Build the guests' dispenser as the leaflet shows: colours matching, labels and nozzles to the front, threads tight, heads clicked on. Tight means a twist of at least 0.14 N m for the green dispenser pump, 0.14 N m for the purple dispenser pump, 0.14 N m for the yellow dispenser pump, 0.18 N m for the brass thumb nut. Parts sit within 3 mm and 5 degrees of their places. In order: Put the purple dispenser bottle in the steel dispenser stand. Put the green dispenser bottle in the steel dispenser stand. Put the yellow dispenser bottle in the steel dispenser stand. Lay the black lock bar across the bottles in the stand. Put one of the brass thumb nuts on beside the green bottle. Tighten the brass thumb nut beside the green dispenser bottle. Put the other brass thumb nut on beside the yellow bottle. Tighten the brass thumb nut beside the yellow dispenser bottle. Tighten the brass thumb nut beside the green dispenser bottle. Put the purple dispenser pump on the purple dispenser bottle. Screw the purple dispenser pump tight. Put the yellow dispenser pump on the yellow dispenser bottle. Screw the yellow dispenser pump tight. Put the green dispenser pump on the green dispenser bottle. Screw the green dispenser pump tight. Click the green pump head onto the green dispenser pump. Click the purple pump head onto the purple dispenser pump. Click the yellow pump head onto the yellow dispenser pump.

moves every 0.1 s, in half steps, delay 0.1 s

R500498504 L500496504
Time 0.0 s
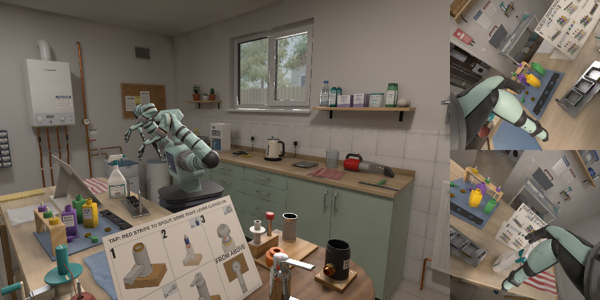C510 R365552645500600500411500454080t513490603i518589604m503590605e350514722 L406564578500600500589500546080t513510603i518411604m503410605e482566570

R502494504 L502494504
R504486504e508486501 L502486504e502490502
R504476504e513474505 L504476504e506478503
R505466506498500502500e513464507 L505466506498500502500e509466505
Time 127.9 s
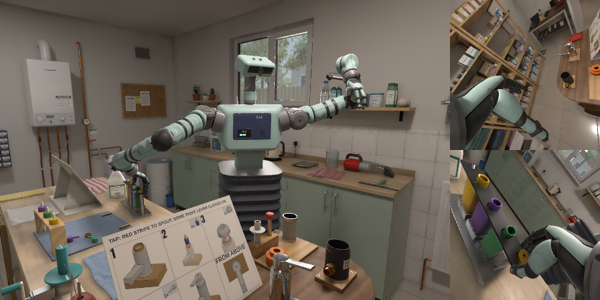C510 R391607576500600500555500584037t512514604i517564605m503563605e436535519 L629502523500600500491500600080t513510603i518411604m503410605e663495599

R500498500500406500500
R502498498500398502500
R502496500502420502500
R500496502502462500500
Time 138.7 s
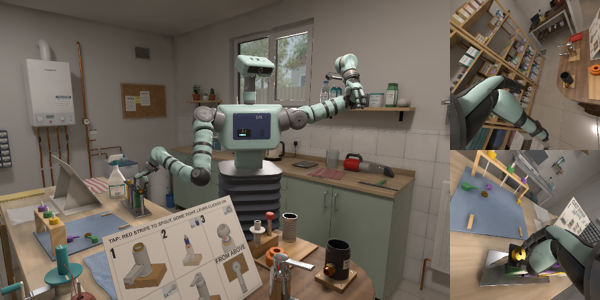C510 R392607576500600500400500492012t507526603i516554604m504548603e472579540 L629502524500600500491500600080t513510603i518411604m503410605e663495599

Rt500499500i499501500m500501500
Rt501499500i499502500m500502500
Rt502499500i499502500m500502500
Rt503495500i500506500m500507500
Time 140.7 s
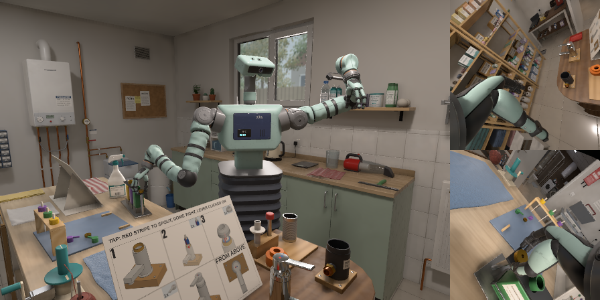C510 R392607575500600500438500422033t513516604i518562605m504562605e455583549 L630502523500600500491500600080t513510603i518411604m503410605e663495599

Rt500504500i500495500m500495500
Rt500504500i500495500m500495500
Ri500495500m500495500
Rt500499500i500494500m500495500
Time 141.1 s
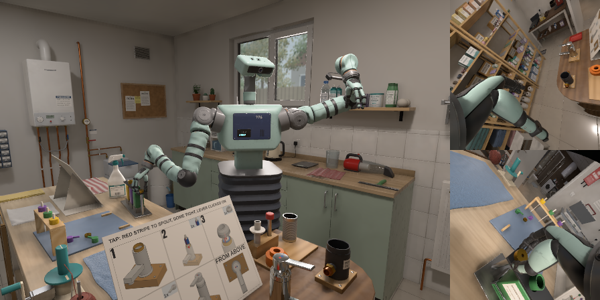C510 R392607575500600500438500422024t513520604i518556605m504556605e455583549 L629502523500600500491500600080t513510603i518411604m503410605e663495599

R500498500t499500500i500498500m500499500
R500498500500504500500t501512497i499493497m500496498
R500498500500528500500t502524492i499487494m500493496
R500498500500556500500t504531488i499482492m500490495
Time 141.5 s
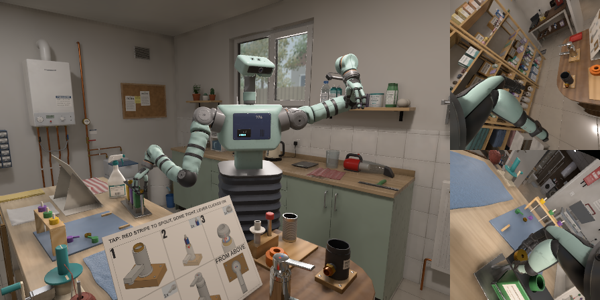C510 R392607575500600500437500423020t513521604i518553606m504554606e456583549 L629502523500600500491500600080t513510603i518411604m503410605e663495599

R500498500500566500500e556494476
R498498500500562500500m501490496
R498498502502538502500t508529488m501489496
R498496502502514502500t511529488
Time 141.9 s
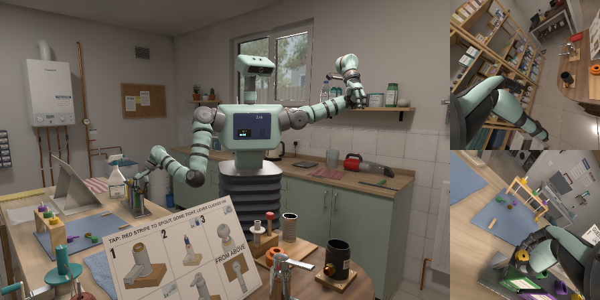C510 R393607574501600499410500457017t507523604i519551604m503555605e466582545 L630502523500600500491500600080t513510603i518411604m503410605e663495599

Rm500487495
R496498504t514529488
Rt511522493i498488496m500490496
Rt504508498i499496499m500497499
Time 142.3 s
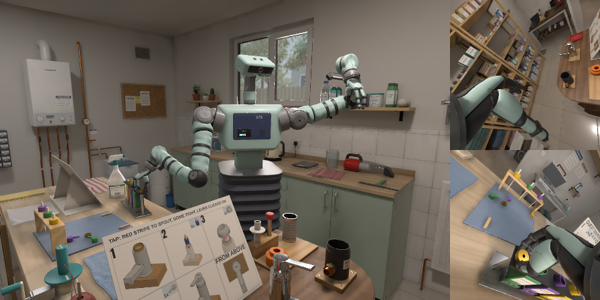C510 R392607574500600500407500463016t506523604i520550604m504555605e468582544 L629502523500600500491500600080t513510603i518411604m503410605e663495599

Rt499500500i500501500m500501500
Rt499499500m500502500
R498498502t500499500i500502500m500502500
Rt501498500i500502500m500502500
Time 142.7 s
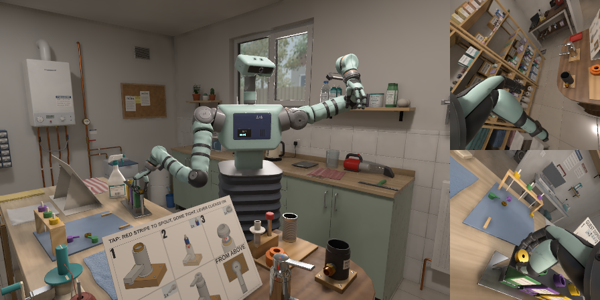C510 R392607574500600500407500463020t505521604i520552605m504556606e468582544 L630502523500600500491500600080t513510603i518411604m503410605e663495599

Rt502495500i500506500m500505500
Rt505491500i500512500m500508500
Rt505493500i498511500
Rt505496501
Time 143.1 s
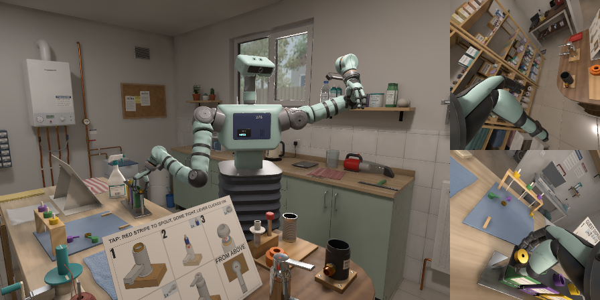C510 R392607575500600500407500463034t508515604i520561605m504563606e468582544 L629502523500600500491500600080t513510603i518411604m503410605e663495599

Ri498502501
hold
Rt501501500i499499500
Rm499500500
R498494500
